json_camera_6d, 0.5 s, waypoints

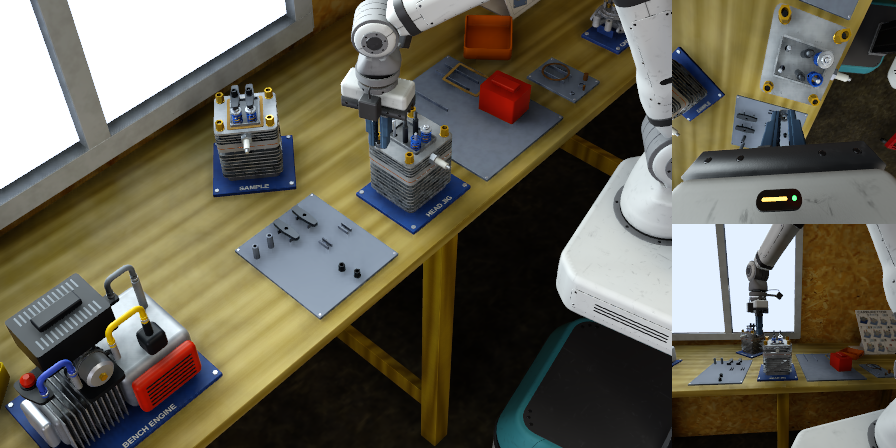R 73 -143 1575, 5 67 74, 91 27 -31, 10. Base. Camera 1247, -6 -67 -74
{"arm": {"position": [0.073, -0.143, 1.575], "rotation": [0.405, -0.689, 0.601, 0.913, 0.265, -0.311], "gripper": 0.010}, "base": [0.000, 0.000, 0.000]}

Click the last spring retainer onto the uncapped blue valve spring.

{"arm": {"position": [0.132, -0.176, 1.571], "rotation": [0.070, -0.741, 0.668, 0.996, 0.011, -0.092], "gripper": 0.000}, "base": [0.000, 0.000, 0.000]}
